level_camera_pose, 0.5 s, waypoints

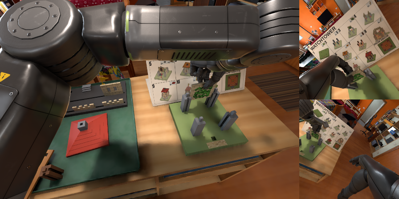R 469 114 101, 0 100 0, -5 0 100, 96, tips 15 -12 123, 21 106 124, 4 106 125, -13 107 122, -28 104 102. L 159 274 305, -1 100 5, 21 5 -98, 1, tips 15 -38 124, 24 -53 126, 7 -54 125, -10 -39 58, -22 -42 51. Base. Camera 420, -5 74 67, 100 6 0
R617528275500600500495500600096t500500500i500500500m500500500r500500500l500500500 L540569326499600505521505402001t500500500i500500500m500500500r500500500l500500500 B500500500

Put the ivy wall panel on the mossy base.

R617529275500600500495500600096 L540582326499600505521505402000t503482493i497511496m499509496r500499500
